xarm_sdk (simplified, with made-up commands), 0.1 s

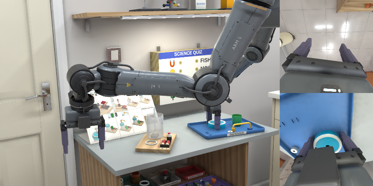R 341 -597 23, 0 0 -100, 59 -81 0, 91. L 526 394 229, 11 -12 -99, -78 -63 -1, 94. Base. Camera -10 1195 570, 39 -90 -20, -92 -39 -4
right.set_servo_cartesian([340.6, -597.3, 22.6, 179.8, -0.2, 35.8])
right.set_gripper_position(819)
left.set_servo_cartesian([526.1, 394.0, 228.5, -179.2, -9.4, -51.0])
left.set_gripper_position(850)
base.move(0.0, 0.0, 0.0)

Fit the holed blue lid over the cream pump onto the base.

right.set_servo_cartesian([345.2, -593.3, 44.6, 177.3, -0.2, 36.9])
right.set_gripper_position(729)
left.set_servo_cartesian([526.2, 393.5, 228.5, -179.2, -9.4, -51.1])
base.move(0.1, 0.1, 0.0)
